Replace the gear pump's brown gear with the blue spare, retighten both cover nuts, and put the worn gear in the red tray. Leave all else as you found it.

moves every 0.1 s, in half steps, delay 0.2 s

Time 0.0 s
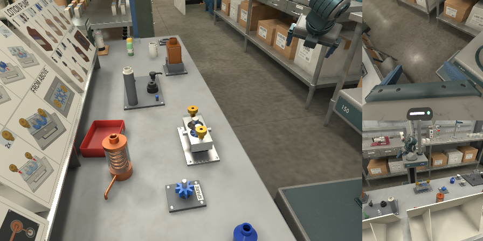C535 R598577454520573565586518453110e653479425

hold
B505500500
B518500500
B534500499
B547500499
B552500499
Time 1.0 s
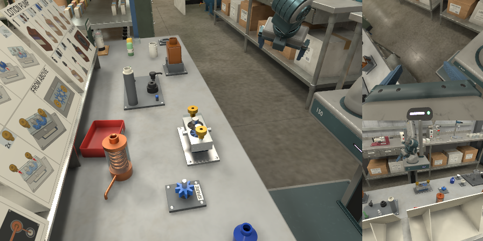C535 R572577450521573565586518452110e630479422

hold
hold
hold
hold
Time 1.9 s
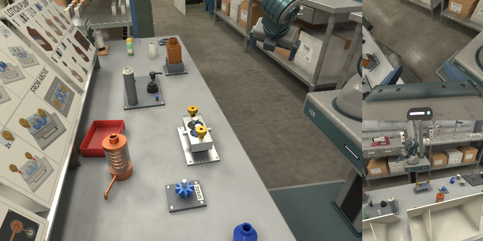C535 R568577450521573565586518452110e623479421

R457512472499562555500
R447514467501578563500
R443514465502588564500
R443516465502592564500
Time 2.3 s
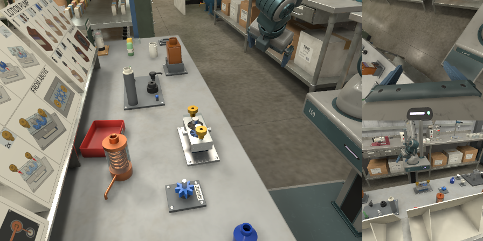C535 R563578446519579559565535432110e621479422

R443514465501594563500
R442514463499594559500
R442514463499596555500
R445514464497600552500
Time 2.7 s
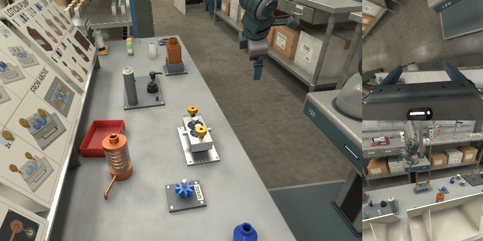C535 R551581439516586548490550414110e612481426

R445514464496600550500e462512512
R443514465496602547500
R443514465496604543500
R442516463494604539500
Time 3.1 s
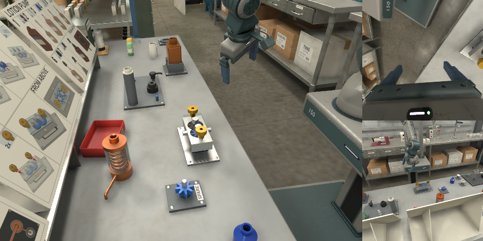C535 R539584431512592536421531447110e604483428

R445516464492604536500
R446518465489606532500
R446520465490608530500
R447520467490604525500e465518496
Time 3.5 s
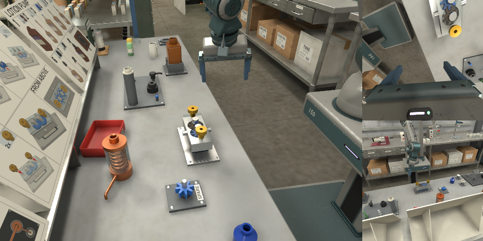C535 R527587423508597524402504517110e596486428

R460516473492582517500e473516498
R472512482493558511500e480512498
R479508485494546509500
R480510487495544508500e488506484
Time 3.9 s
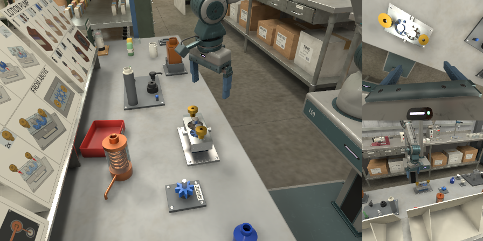C535 R517591417505599512437493578110e589490426

R480512487493544507500e491504451
R478512483490548506500e494504426
R478506483488546507500e495506428
R486504492492528505500e498504459
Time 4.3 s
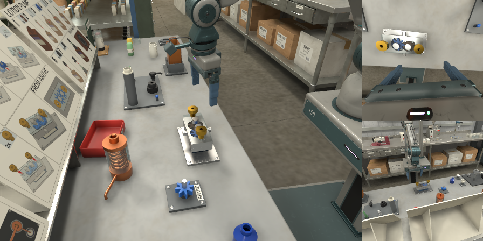C535 R512593414503600506467495594110e586491422

hold
hold
hold
R496504498500492500460
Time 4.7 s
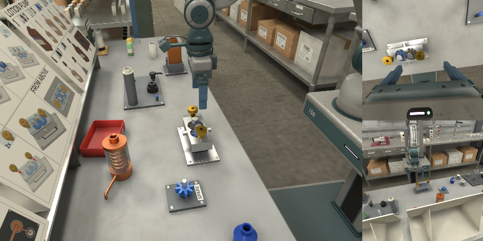C535 R509594412500600500488500599110e585492412

R493508497500484500460
R487514494500478500460
R484518493500472500471
R483524492500470500500
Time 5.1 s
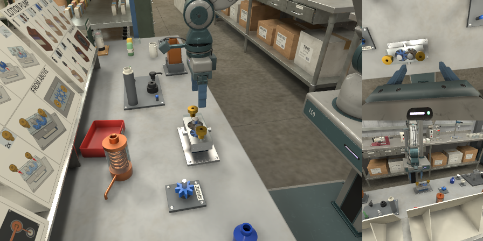C535 R508595411500600500483500598071e584493412

R484528493500470500500
R488532496500478500500
R493534497500488500500
R499522498
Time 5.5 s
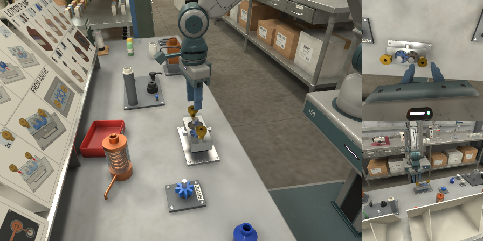C535 R505601410500600500461500592042e579497413

hold
hold
hold
R499500498500500500460
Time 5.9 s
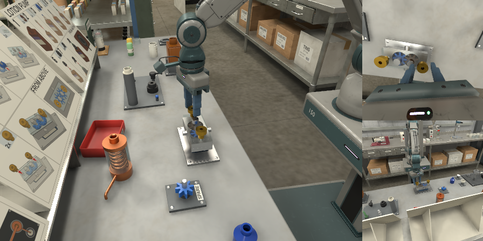C535 R504605409500600500458500591042e577498412

R500500500500500500460
R500500500500500500472
hold
R500500500500492500500
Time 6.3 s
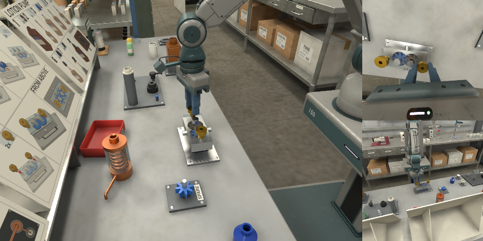C535 R504605409500600500458500591028e577498412

R500500500500454500500
R500500500500412500500
R500500500500392500500
R500500500499388498500
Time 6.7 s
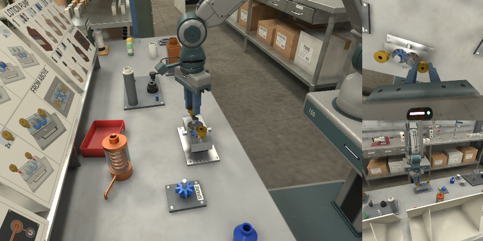C535 R504604409500600500439500579028e577498413

R500500500499386498500e496502535
R500500500499386498500
R500500500499388498500
R499500498499388498500
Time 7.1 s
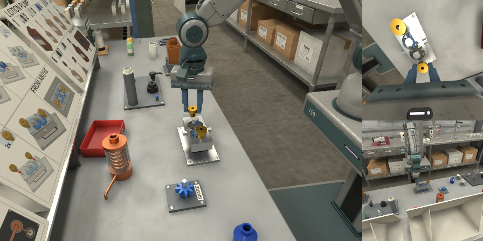C535 R504604409499600500400499510028e577497419

R499500498499386498500
R499500498501386497500e493508537
R499500498501388497500
R499500498499388498500
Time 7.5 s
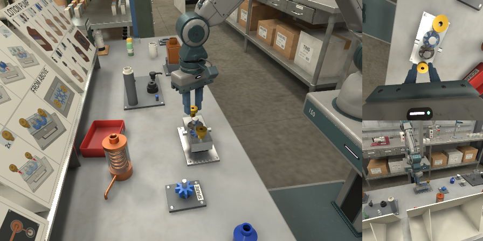C535 R504604409499600500432500427028e576498428

R499500498499386498500
R499500498499386498500
R499500498499386498500
R498500497499388498500e492516540
